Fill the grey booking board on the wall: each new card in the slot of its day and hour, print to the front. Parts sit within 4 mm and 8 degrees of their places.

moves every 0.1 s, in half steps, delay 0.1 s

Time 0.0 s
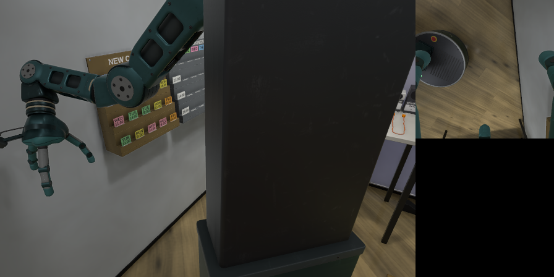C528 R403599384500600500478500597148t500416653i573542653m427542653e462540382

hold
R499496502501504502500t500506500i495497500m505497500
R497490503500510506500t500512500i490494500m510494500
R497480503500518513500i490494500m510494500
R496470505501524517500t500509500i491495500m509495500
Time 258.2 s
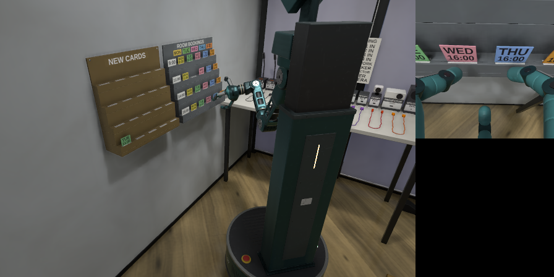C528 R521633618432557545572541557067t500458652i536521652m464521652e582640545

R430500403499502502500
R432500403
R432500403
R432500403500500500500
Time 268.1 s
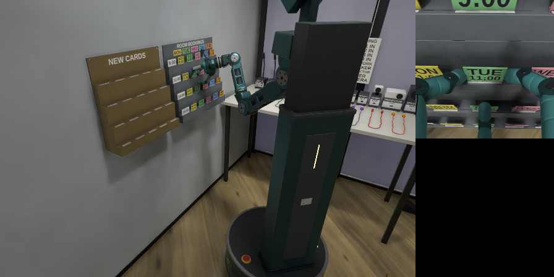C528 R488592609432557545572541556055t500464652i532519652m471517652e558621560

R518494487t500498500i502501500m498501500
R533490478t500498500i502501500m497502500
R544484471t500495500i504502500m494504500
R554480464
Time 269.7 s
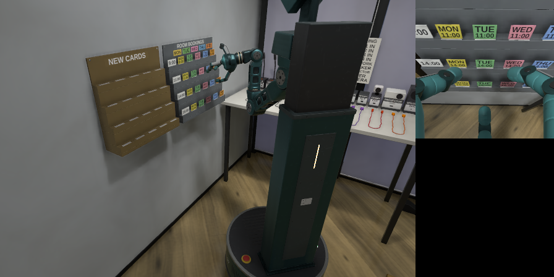C528 R513583592432557545572541556067t500458652i536521653m464521652e569623564

hold
hold
hold
hold
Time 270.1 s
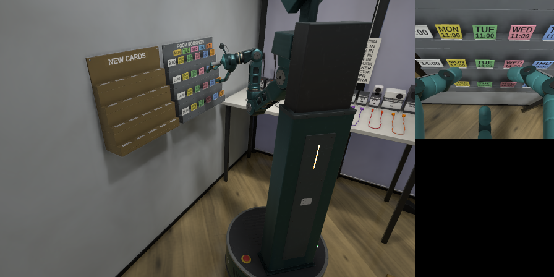C528 R513583592432557545572541556067t500458652i536521653m464521652e569623564

hold
hold
hold
hold
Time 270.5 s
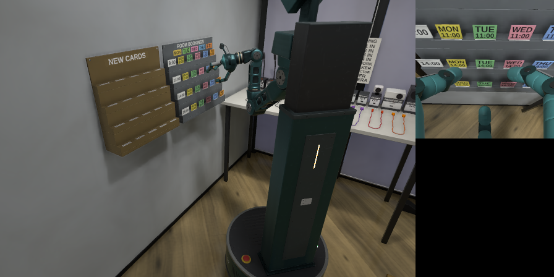C528 R513583592432557545572541556067t500458652i536521653m464521652e569623564

done
